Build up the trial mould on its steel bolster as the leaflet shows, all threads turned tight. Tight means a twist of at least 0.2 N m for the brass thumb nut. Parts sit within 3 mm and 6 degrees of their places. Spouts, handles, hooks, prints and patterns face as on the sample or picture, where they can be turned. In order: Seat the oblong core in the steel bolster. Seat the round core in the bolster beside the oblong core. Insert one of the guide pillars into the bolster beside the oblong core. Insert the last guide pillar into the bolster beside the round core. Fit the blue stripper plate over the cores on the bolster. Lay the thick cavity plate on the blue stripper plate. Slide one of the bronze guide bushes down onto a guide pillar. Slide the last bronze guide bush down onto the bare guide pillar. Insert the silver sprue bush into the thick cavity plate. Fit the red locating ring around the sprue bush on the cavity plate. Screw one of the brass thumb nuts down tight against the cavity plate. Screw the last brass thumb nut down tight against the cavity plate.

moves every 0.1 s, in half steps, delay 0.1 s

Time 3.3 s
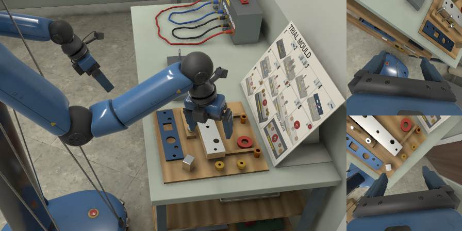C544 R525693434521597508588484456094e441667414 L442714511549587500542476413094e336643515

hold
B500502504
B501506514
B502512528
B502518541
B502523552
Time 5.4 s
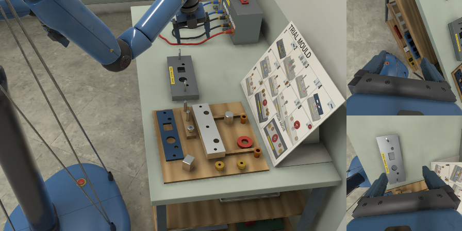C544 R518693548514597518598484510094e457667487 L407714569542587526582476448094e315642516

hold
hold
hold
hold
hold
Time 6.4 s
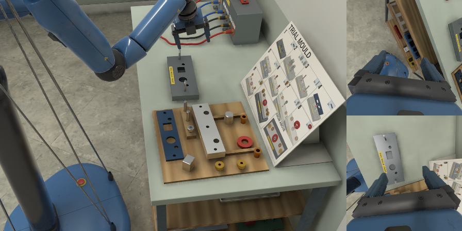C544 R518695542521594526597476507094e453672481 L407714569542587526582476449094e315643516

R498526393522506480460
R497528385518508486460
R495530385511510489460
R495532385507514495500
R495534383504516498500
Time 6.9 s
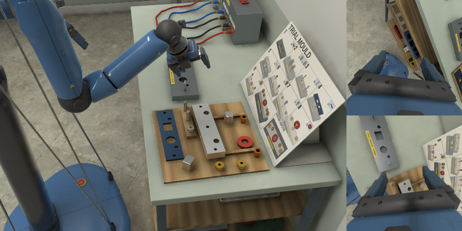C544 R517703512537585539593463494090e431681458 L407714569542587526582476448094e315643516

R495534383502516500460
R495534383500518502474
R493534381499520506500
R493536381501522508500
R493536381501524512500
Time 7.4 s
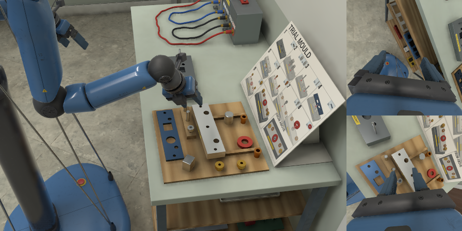C544 R515712479541585534591465478042e415681453 L407714569542587526582476448094e315643516

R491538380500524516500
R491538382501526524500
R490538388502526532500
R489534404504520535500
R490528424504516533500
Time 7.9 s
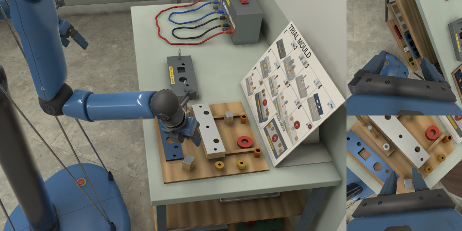C544 R513722448530591529589485456042e418681455 L407714569542587526582476448094e315643516

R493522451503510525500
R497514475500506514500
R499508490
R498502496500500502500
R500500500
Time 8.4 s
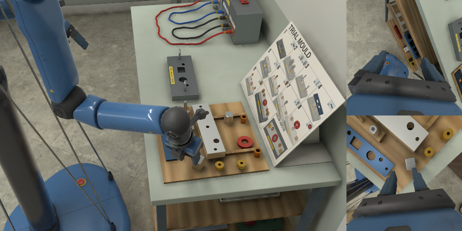C544 R511727438518594529587500450042e427681451 L407714569542587526582476448094e315643516

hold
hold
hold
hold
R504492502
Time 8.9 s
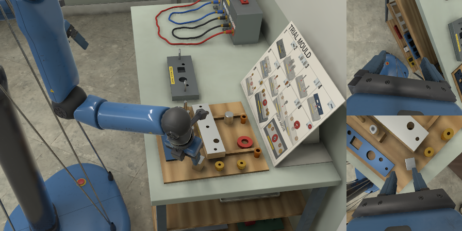C544 R511727438517594530587500450042e428681451 L407714569542587526582476448094e315643516

R513486506504500498500
R531490514509500495500
R542498521511500493500
R534506516509498495500
R519510508
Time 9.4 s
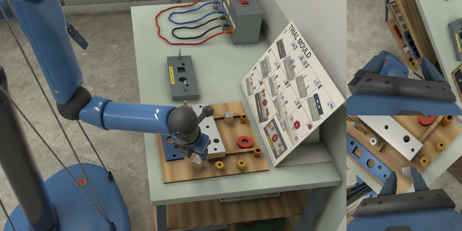C544 R518725442520591535587500450042e432681450 L407714569542587526582476448094e315643516

R508508503502500498500
R502504502
R500500500
hold
hold
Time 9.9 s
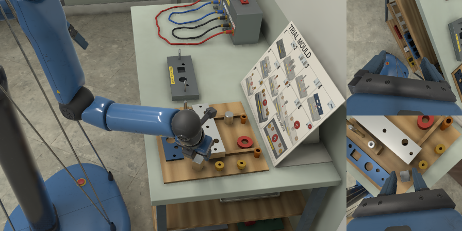C544 R520727443521591537587500451042e433681449 L407714569542587526582476448094e315643516

hold
hold
R500508500
R498516500
R498522502
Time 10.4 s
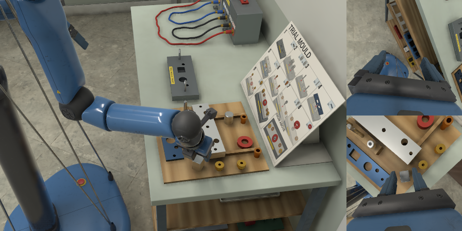C544 R520728442521591537587500451042e433681449 L407714569542587526582476448094e315643516

R500524500
R500524500
R500518500
hold
R500502500
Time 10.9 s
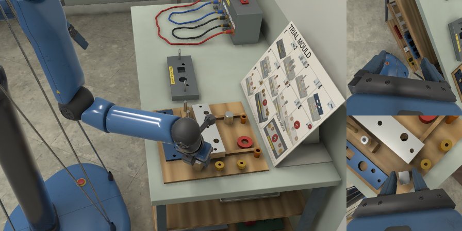C544 R520734443521591537587500451042e433681450 L407714569542587526582476448094e315643516

R500500500500500500460
R500500500500500500460
R500498500500500500460
R500498500500500500465
hold
hold
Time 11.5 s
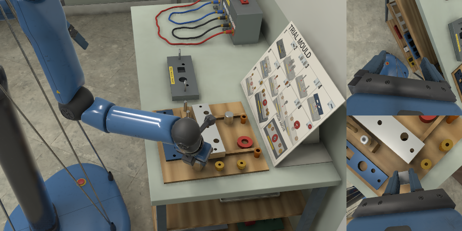C544 R520734443521591537587500451027e433681450 L407714569542587526582476448094e315643516

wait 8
R500484500
R500466502
R498444516500498500500
R496426538500494500500
R492424570500486500500
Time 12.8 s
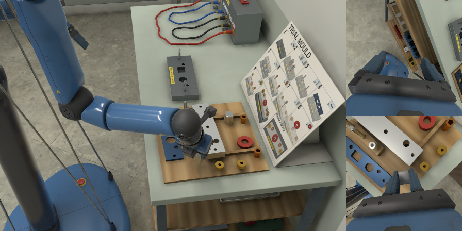C544 R520725445521591537587500452027e433681450 L407714569542587526582476448094e315643516

R489432595500480500500
R489446614502478500500
R488460621502476500500
R488472623502474500500
R488480623502474500500
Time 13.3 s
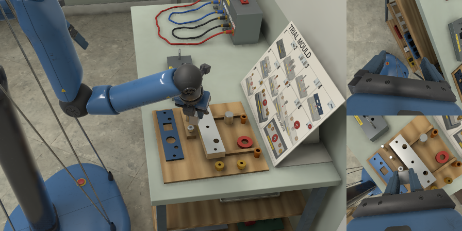C544 R517710473513591540595500469027e433681453 L407714569542587526582476448094e315643516

R488486625502476500500
R486490625500478500500
R486496625500480500500
R488500627502480500500
R488506627502482500500
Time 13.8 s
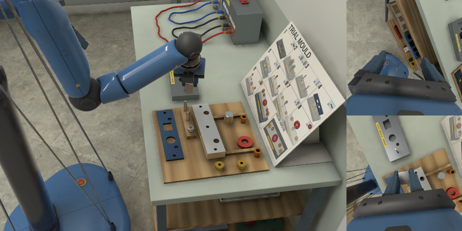C544 R513708507504591541600500490027e438680458 L407714569542587526582476448094e315643516

R490510626502484500500
R490516624502486500500
R490522624500488500500
R488530621500490500500
R489538615502490500500
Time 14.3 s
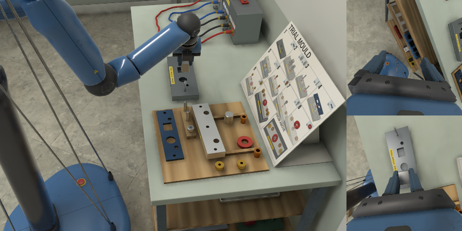C544 R510713542498591542600501504027e447676470 L407714569542587526582476448094e315643516

R491548596
R494554572500496498500
R498546540
R498530514
R500516502
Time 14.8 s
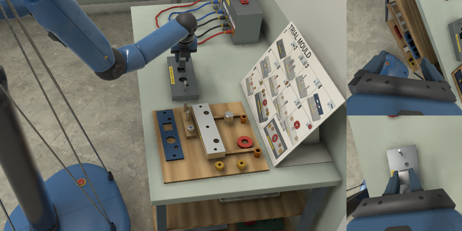C544 R508725562496591542600500509027e452672482 L407714569542587526582476449094e315643516

hold
R500500500
hold
hold
hold
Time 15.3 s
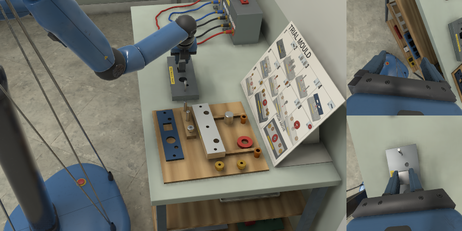C544 R508727562496591542600500509027e452671482 L407714569542587526582476448094e315643516

hold
R500498498
R498500498
R498504498
R498508498
R498508498
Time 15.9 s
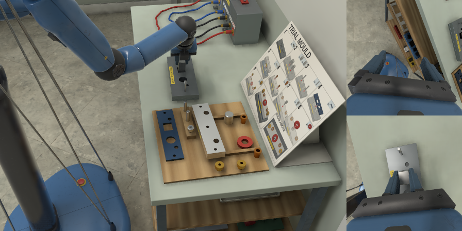C544 R508728561496591542600500509027e452672482 L407714569542587526582476448094e315643516

R498508498
R500508500
R500508500
R500508500
R500510500
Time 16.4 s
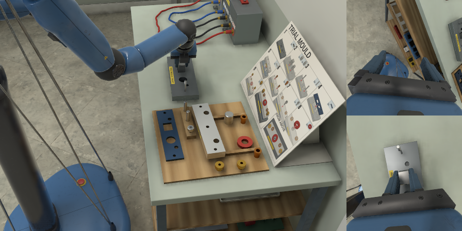C544 R508731561496591542600500509027e452672482 L407714569542587526582476448094e315643516

R500508500
R500508500
R500506498
hold
hold
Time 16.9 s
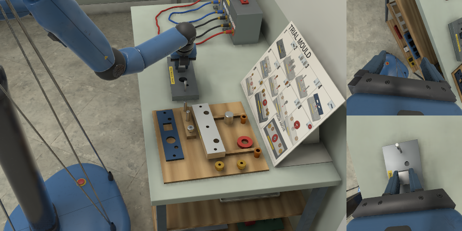C544 R508733561496591542600500509027e453671482 L407714569542587526582476448094e315643516

R500502500500498500510
hold
R500502500500500500500
hold
hold
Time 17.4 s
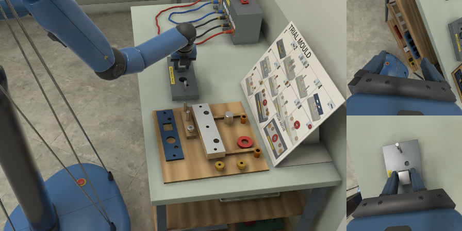C544 R508733561496591542600500509037e453671482 L407714569542587526582476448094e315643516

hold
hold
hold
R500486500
R502470498
R508450487502506500500
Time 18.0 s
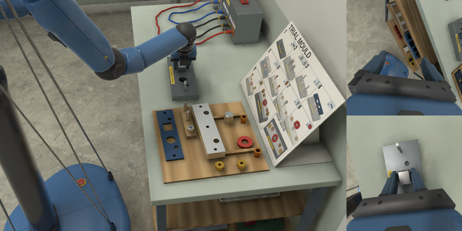C544 R508732561496591542600500509037e453671482 L407714569542587526582476448094e315643516

R517436472504514498500
R535440444508526499500
R550452417510538499506
R559470402512548497500
R564486395512552497500
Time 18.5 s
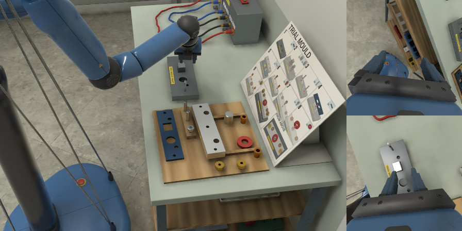C544 R517717547508588548599499485037e447676470 L407714569542587526582476448094e315643516

R564498393510552497500
R564504395511552495500
R564512393511552493500
R565518391509552493500
R565522391507552493500
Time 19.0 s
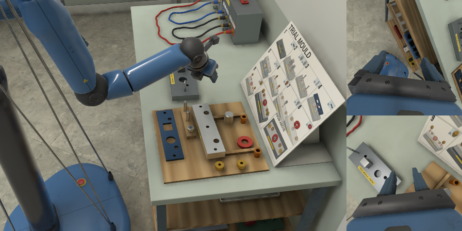C544 R533717520532582548583500444043e441679461 L407714569542587526582476448094e315643516

R562522394507550493500
R552524409505544494500
R540524428502534496500
R525520455500522496500
R515514477500512498500
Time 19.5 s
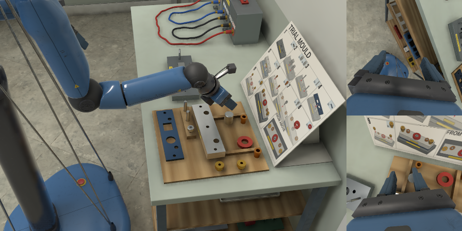C544 R549724493555577533551501414043e438680457 L407714569542587526582476448094e315643516

R505508491
R502504496498502500500
hold
hold
hold
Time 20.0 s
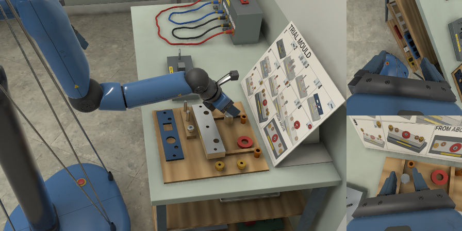C544 R550725491556577530548500412043e438680457 L407714569542587526582476448094e315643516

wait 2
R498506500
R498516500
R498522500
R498526500
R500522500
R500518500
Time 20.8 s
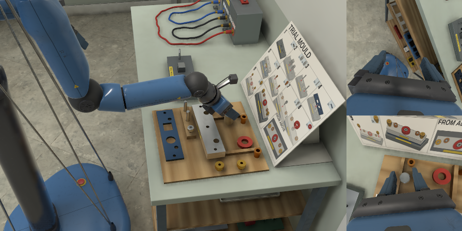C544 R549730491556577530548500412043e438680457 L407714569542587526582476448094e315643516

R500508500
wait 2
R500500500500500500460
R500500500500500500460
R500500500500500500460
hold
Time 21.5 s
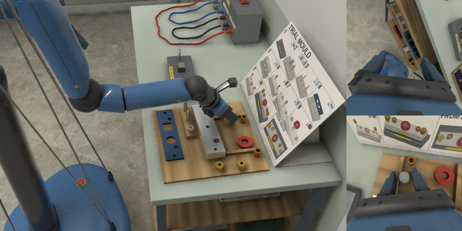C544 R549732491556577530548500412043e438680457 L407714569542587526582476448094e315643516

R500500500500500500463
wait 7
R500502500
hold
hold
R500488500
R498474502
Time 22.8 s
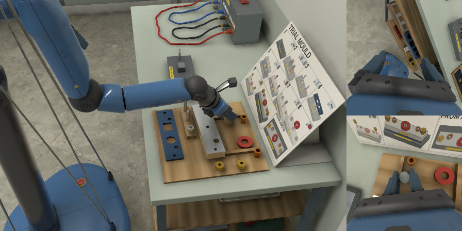C544 R549732491556577530548500412029e438680457 L407714569542587526582476448094e315643516

R495458509500498500500
R483448522500494500500
R464452550500486498500
R447464577500480498500
R435478595502476500500
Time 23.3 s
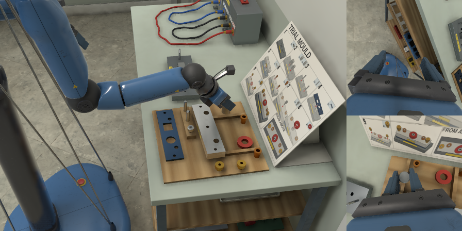C544 R545722497555577533552500415029e436680457 L407714569542587526582476448094e315643516

R430488603502474500500
R428496603500472500500
R428502603500470500500
R428508603502470500500
R428514601502472500500
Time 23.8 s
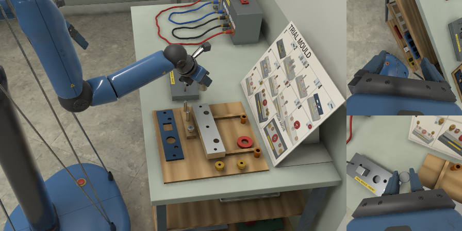C544 R526720524545577545571499430029e431681458 L407714569542587526582476448094e315643516

R438520588500476500500
R450524571500480500500
R469522545502488500500
R486518521502494500500
R495510508
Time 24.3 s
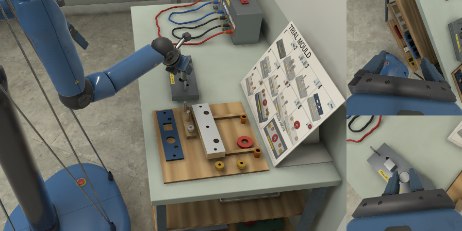C544 R511725545535577554584500445029e431681461 L407714569542587526582476449094e315643516

R498504502
hold
hold
R500498500
hold
hold
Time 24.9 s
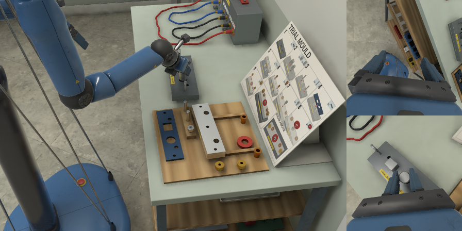C544 R511727546535577554584500446029e431681461 L407714569542587526582476448094e315643516

R500500500
R500502500
R500504500
R500508498
R500508498
R500510500
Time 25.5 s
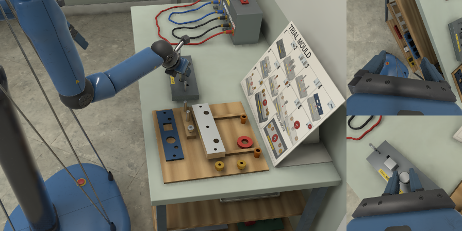C544 R511729546534577554584500446029e431681461 L407714569542587526582476448094e315643516

R500510502
R500508500
R500508500
R500508500
R500506500
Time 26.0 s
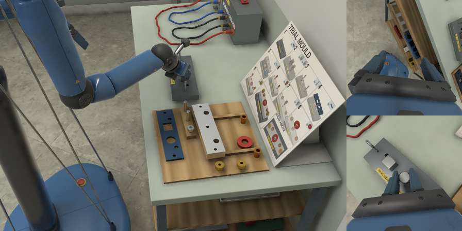C544 R511732546535577554584500446029e431681461 L407714569542587526582476448094e315643516

hold
hold
hold
R500500500
hold
hold
hold
R500498500
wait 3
R500500500500500500511
hold
hold
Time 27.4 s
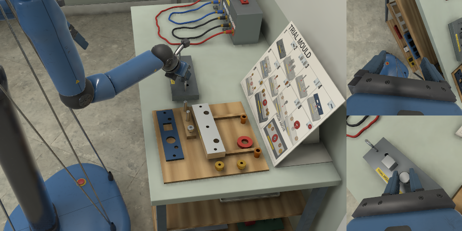C544 R511732546535577554584500446029e431681461 L407714569542587526582476448094e315643516

hold
hold
hold
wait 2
R500488500
R500472498
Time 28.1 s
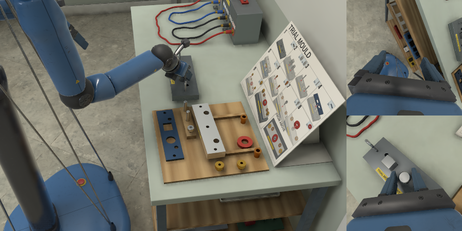C544 R511732546534577554584500446040e431681461 L407714569542587526582476448094e315643516

R502452482500504500500
R502440460500508500486
R504442428500514500500
R505456398500520500500
R507472380500526500500
